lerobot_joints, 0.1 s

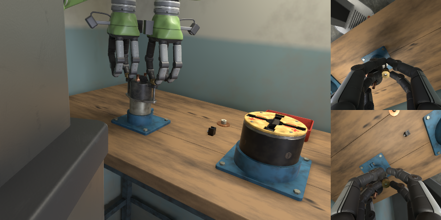R joints -12 -30 81 52 134 129 -65, 447 -121 137, -1 0 -100, -86 -51 1, 4, tips 18 -12 145, 18 9 144, -18 16 147, -18 -17 146. L joints -29 2 40 69 57 -144 -64, 471 -14 135, 0 0 -100, 86 51 0, 0, tips 18 8 143, 18 -5 142, -18 -16 146, -18 16 146. Torso joints 776. Camera -175 -173 274, 94 6 -34, 9 -99 7
{"right_j1.pos": -11.9, "right_j2.pos": -30.1, "right_j3.pos": 80.9, "right_j4.pos": 51.7, "right_j5.pos": 133.7, "right_j6.pos": 128.9, "right_j7.pos": -65.1, "right_grip.pos": 3, "right_thumb_x.pos": 18.4, "right_thumb_y.pos": -11.6, "right_thumb_z.pos": 144.8, "right_index_x.pos": 18.4, "right_index_y.pos": 8.5, "right_index_z.pos": 143.9, "right_middle_x.pos": -18.4, "right_middle_y.pos": 16.2, "right_middle_z.pos": 146.5, "right_ring_x.pos": -18.4, "right_ring_y.pos": -17.2, "right_ring_z.pos": 146.4, "left_j1.pos": -28.5, "left_j2.pos": 2.1, "left_j3.pos": 39.5, "left_j4.pos": 69.5, "left_j5.pos": 57.1, "left_j6.pos": -144.2, "left_j7.pos": -63.7, "left_grip.pos": 0, "left_thumb_x.pos": 18.4, "left_thumb_y.pos": 7.7, "left_thumb_z.pos": 143.1, "left_index_x.pos": 18.4, "left_index_y.pos": -5.2, "left_index_z.pos": 142.2, "left_middle_x.pos": -18.4, "left_middle_y.pos": -16.0, "left_middle_z.pos": 146.2, "left_ring_x.pos": -18.4, "left_ring_y.pos": 16.2, "left_ring_z.pos": 146.2, "t1.pos": 775.7}

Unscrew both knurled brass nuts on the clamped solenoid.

{"right_j1.pos": -11.9, "right_j2.pos": -30.8, "right_j3.pos": 82.6, "right_j4.pos": 49.9, "right_j5.pos": 134.5, "right_j6.pos": 127.6, "right_j7.pos": -64.1, "right_grip.pos": 3, "right_thumb_x.pos": 18.4, "right_thumb_y.pos": -9.3, "right_thumb_z.pos": 143.2, "right_index_x.pos": 18.4, "right_index_y.pos": 5.8, "right_index_z.pos": 142.3, "right_middle_x.pos": -18.4, "right_middle_y.pos": 5.2, "right_middle_z.pos": 142.0, "right_ring_x.pos": -18.4, "right_ring_y.pos": -5.6, "right_ring_z.pos": 141.9, "left_j1.pos": -28.5, "left_j2.pos": 2.7, "left_j3.pos": 38.3, "left_j4.pos": 70.3, "left_j5.pos": 57.5, "left_j6.pos": -144.8, "left_j7.pos": -63.2, "left_grip.pos": 9, "left_thumb_x.pos": 18.4, "left_thumb_y.pos": 13.6, "left_thumb_z.pos": 145.0, "left_index_x.pos": 18.4, "left_index_y.pos": -13.0, "left_index_z.pos": 144.9, "left_middle_x.pos": -18.4, "left_middle_y.pos": -11.3, "left_middle_z.pos": 144.6, "left_ring_x.pos": -18.4, "left_ring_y.pos": 11.6, "left_ring_z.pos": 144.6, "t1.pos": 776.1}
